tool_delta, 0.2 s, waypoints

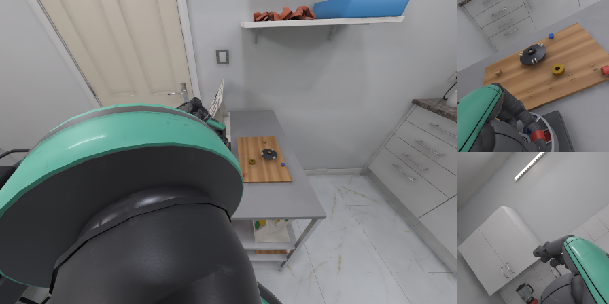R 554 -73 -81, 48 -4 88, 80 -40 -45, 96, tips 15 -12 123, 21 106 124, 4 106 125, -13 107 122, -28 104 102. L -59 471 629, 2 98 -19, -99 0 -14, 2, tips 15 -35 124, 16 -59 125, 7 -45 63, -10 -43 56, -22 -42 50. Base. Head 63 40. Camera 569, -2 65 76, 100 3 0

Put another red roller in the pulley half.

R500499502500500500500 L500501502499500500499t502489497i502511496m500500500r500501500l501500500 B500500500
